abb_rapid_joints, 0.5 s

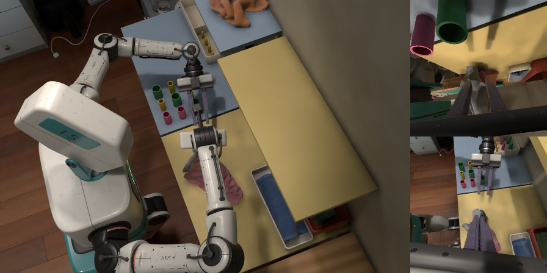R joints 119 28 -95 109 119 -61 6, 381 47 281, 4 48 -88, 96 -27 -10, 3. L joints 64 63 -76 85 -41 78 -95, 423 206 106, -20 -83 -52, 97 -23 -1, 34. Torso joints 302. Base. Camera 267 -600 1515, 9 46 -88, 93 -35 -9
T_ROB_R: MoveAbsJ [118.7,27.9,-95.5,109.2,119.2,-61.2,6.2], vmax, fine, tool0;
T_ROB_R: g_MoveTo 2.6;
T_ROB_L: MoveAbsJ [63.7,63.1,-76.3,84.9,-40.9,77.7,-95.0], vmax, fine, tool0;
T_ROB_L: g_MoveTo 33.7;
Set_torso [302.4];
Set_base [0.0,0.0,0.0];

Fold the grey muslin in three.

T_ROB_R: MoveAbsJ [113.5,31.8,-98.2,114.6,112.1,-55.7,3.6], vmax, fine, tool0;
T_ROB_R: g_MoveTo 0.0;
T_ROB_L: MoveAbsJ [66.2,65.5,-77.6,93.7,-48.4,70.3,-85.2], vmax, fine, tool0;
Set_base [0.2,0.0,0.0];
